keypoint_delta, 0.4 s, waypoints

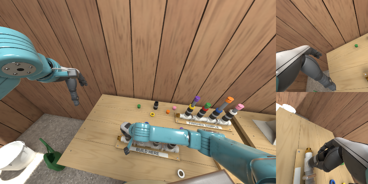R -65 574 237, 0 100 0, -66 -1 75, 28, tips 16 25 124, 25 67 126, 2 69 126. L -239 261 281, 0 100 0, 17 0 -98, 96, tips 15 12 123, 21 -106 124, 4 -106 125. Base. Camera 701, 0 68 73, 100 0 0

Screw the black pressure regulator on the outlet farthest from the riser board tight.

R499499500484500507520500494t506542480i495470487m503483493 L500500500 B500500500
